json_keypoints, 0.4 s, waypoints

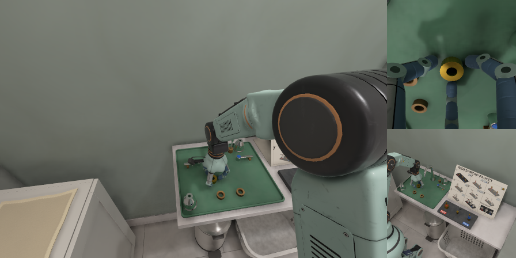R 433 55 24, 0 0 -100, 84 -55 0, 45, tips 0 -30 147, 27 15 147, -26 16 147. Base. Camera 59 196 604, 77 -12 -63, -16 -99 0
{"arm": {"points": [433.4, 54.5, 144.3, 405.7, 72.7, 24.4, 460.4, 36.7, 24.2], "thumb": [0.0, -30.5, 146.9], "index": [26.7, 15.5, 146.7], "middle": [-26.4, 15.9, 146.6]}, "base": [0.0, 0.0, 0.000]}

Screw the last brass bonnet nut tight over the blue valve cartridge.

{"arm": {"points": [433.7, 54.3, 142.4, 408.7, 70.9, 22.4, 458.6, 38.2, 22.4], "thumb": [0.0, -24.5, 146.9], "index": [22.7, 12.5, 146.7], "middle": [-22.5, 12.9, 146.6]}, "base": [0.0, 0.1, 0.000]}
